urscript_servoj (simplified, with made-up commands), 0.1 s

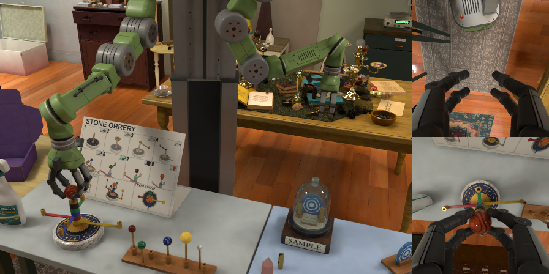R joints 15 16 45 26 33 -105 -64, 578 -331 156, 1 0 -100, 15 99 0, 19, tips 20 -17 144, 18 18 144, -18 16 144, -18 -16 144. L joints 102 -35 53 92 126 140 14, 21 480 194, 0 0 -100, -98 18 0, 40, tips 18 28 147, 18 -28 147, -18 -28 147, -18 28 146. Torso joints 805. Base. Camera 1533 123 847, -88 -6 -46, -7 100 0
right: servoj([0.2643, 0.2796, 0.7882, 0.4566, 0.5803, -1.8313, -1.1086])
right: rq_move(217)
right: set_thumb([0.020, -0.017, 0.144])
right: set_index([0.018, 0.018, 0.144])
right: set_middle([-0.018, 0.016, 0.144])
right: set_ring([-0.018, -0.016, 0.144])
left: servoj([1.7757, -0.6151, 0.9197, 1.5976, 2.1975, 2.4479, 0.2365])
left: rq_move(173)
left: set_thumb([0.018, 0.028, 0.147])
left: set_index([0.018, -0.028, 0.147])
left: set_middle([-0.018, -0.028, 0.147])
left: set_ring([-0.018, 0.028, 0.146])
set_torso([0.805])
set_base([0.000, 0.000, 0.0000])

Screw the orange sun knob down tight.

right: servoj([0.2618, 0.2955, 0.7976, 0.3847, 0.5547, -1.7839, -0.6830])
right: rq_move(247)
right: set_thumb([0.018, 0.009, 0.130])
right: set_index([0.018, -0.022, 0.120])
right: set_middle([-0.018, -0.023, 0.119])
right: set_ring([-0.018, 0.022, 0.120])
left: servoj([1.7712, -0.6190, 0.9224, 1.6011, 2.1940, 2.4508, 0.2384])
left: rq_move(174)
left: set_index([0.018, -0.028, 0.146])
left: set_middle([-0.018, -0.028, 0.146])
set_base([0.000, 0.000, 0.0001])
